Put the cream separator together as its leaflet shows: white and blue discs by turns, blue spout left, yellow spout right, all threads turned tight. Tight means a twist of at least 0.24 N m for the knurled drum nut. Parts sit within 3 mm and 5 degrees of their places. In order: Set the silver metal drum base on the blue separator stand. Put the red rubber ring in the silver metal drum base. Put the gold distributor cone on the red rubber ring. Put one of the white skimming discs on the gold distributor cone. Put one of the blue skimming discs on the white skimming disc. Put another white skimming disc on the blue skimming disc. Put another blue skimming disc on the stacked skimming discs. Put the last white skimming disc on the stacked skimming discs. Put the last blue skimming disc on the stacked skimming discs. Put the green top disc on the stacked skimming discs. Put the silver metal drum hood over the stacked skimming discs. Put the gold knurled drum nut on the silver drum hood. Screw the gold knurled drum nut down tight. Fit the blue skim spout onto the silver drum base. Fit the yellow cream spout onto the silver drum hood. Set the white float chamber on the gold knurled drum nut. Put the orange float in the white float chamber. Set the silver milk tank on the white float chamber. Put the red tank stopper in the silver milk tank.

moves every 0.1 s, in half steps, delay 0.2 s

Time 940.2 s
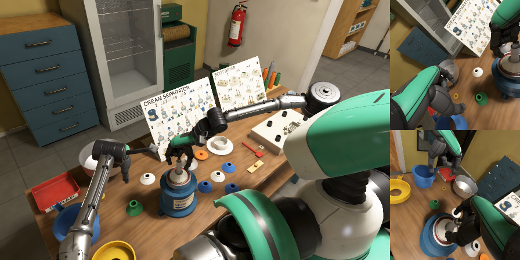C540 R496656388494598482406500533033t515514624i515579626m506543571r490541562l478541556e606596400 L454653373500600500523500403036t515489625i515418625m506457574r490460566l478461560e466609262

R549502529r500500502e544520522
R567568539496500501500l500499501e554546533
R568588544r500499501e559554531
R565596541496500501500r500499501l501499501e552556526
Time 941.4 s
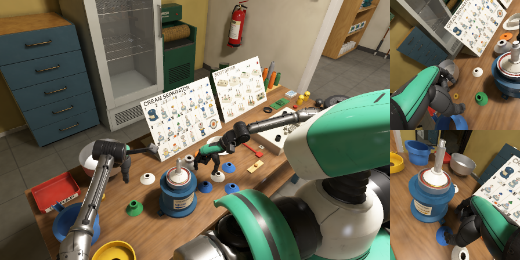C540 R524688407492597476405500533037t515511624i515582626m506544574r490540566l479539559e631612408 L454653374500600500523500403036t515489625i515418625m506457574r490460566l478461560e466609262

R505532495500500500500
hold
hold
hold
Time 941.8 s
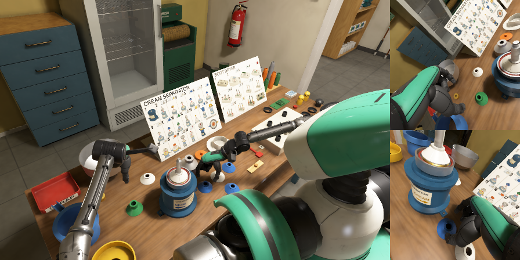C540 R526699408491597475405500533037t515511624i515582626m506544574r490540566l479539559e632619408 L454653373500600500523500403036t515489625i515418625m506457574r490460566l478461560e466609262

hold
R501524496t500503500i500498500
R501546496t500508500i500492500
R503558495t500512500i500488500
R501548494t500511500i500488500
R501536494t500510500i500494500
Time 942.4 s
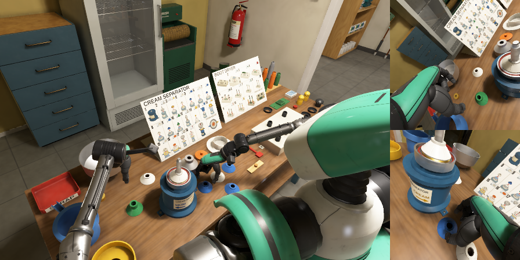C540 R526703408492597475405500533032t515514624i515580626m506544574r490540566l479539559e631621408 L454653373500600500523500403036t515489625i515418625m506457574r490460566l478461560e466609262

R502522492t500504500i500494500
R503512495t500499500i500497499
Rt500503499i501492498m500500498r500500499l500500499
R503510495i501493498m500500497r500500497l500500497
